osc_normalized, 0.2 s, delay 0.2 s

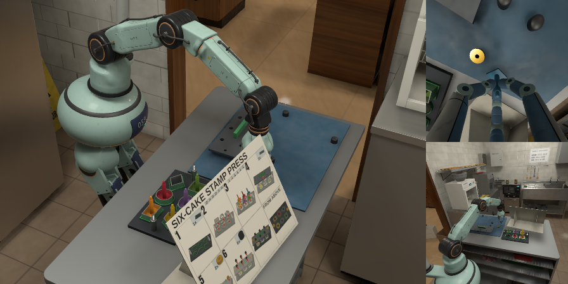R 590 -276 65, 0 -1 -100, 99 -15 0, 6, tips 0 -10 146, 10 5 147, -10 6 146. Base. Camera 859 -1611 1211, -23 76 -61, 95 30 2

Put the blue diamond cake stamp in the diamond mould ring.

[-0.055, 0.008, 0.155, 0.000, 0.000, 0.000, 1.00, 0.000, 0.000, 0.000, 0.000, 0.000, 0.000, 0.000, 0.000, 0.000, 0.000, 0.000, 0.000]
